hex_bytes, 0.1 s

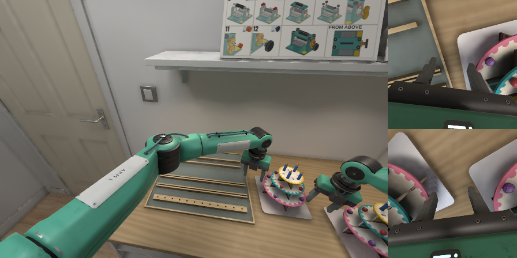R 481 557 316, -10 99 6, 85 11 -52, 60. L 271 556 448, 9 99 -6, 84 -11 -53, 60. Base. Camera 615, 0 55 83, 100 0 0

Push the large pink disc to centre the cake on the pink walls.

7EF7F373F7FF80383A74E7F4814751800800800745800800800
